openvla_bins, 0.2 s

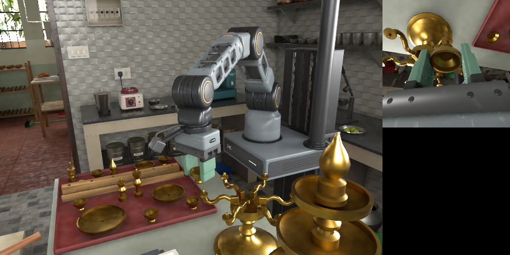R 19 101 693, 8 95 31, -69 -17 70, 43. Base. Camera 528, -3 -95 -31

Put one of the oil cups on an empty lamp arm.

130 135 130 128 128 128 90 128 128 128
